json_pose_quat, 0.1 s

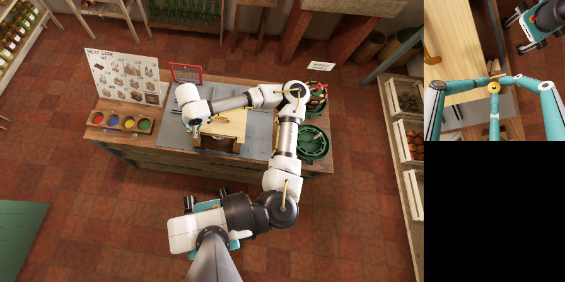R 444 -14 212, 0 0 -100, -43 90 0, 16, tips 0 -15 199, 12 7 199, -12 8 198. Base. Camera 53 -17 1074, 35 -7 -93, -21 -98 0
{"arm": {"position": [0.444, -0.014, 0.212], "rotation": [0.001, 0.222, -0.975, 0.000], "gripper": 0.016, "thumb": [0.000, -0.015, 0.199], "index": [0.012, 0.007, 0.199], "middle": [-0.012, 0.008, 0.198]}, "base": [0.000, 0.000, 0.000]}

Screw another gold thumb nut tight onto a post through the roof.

{"arm": {"rotation": [0.003, -0.099, -0.995, 0.003], "gripper": 0.002, "thumb": [0.000, -0.005, 0.196], "index": [0.000, 0.001, 0.194], "middle": [-0.002, -0.001, 0.194]}}
